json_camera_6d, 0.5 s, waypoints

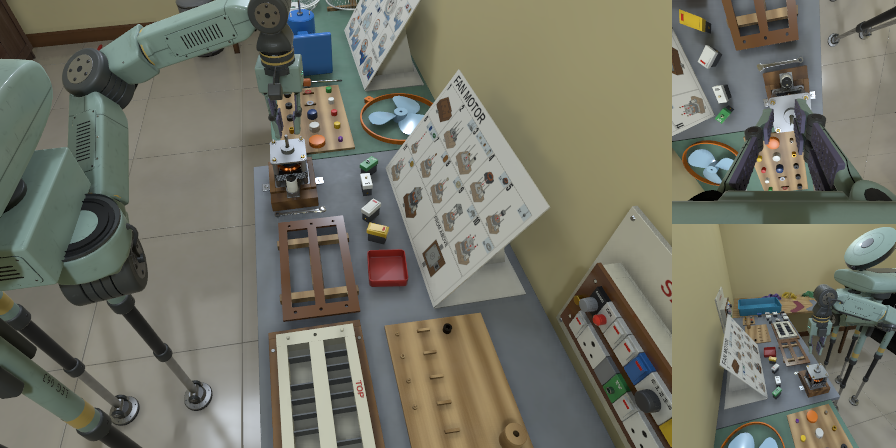R -103 -210 932, 4 66 75, -100 0 5, 26. Base. Camera 770, -4 -66 -75
{"arm": {"position": [-0.103, -0.210, 0.932], "rotation": [-0.033, 0.756, -0.654, -0.999, 0.000, 0.051], "gripper": 0.026}, "base": [0.000, 0.000, 0.000]}

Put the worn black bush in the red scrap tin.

{"arm": {"position": [0.012, -0.106, 0.835], "rotation": [-0.354, 0.714, -0.604, -0.934, -0.245, 0.259], "gripper": 0.026}, "base": [0.000, 0.000, 0.000]}
